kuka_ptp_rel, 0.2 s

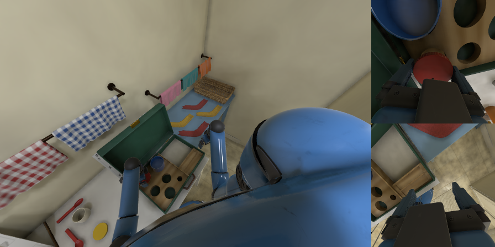R joints 29 -3 122 5 -110 -27, 392 -365 204, 17 0 -99, 0 -100 0, 94. L joints -20 3 92 0 -96 -74, 433 83 79, -1 0 -100, -100 8 1, 94. Torso joints 785. Base. Head -29 51. Camera 97 -37 925, 55 -31 -78, -49 -87 0

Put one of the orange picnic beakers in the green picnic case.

R: PTP_REL {A1 0.02, A2 -0.06, A3 0.09, A4 0.01, A5 -0.02, A6 -0.01}
L: PTP_REL {A1 0.22, A2 -0.58, A3 2.18, A4 -0.18, A5 -1.03, A6 0.01}
